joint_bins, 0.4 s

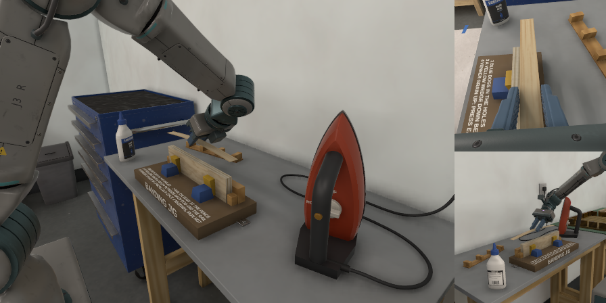R joints 21 19 22 110 -128 -65 -119, 519 158 139, -1 79 -61, 100 2 0, 26. Torso joints 400. Base. Camera 158 -468 364, 56 75 -34, 80 -60 -2

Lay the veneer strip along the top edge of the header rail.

138 125 124 149 133 132 107 58 128 128 128 128
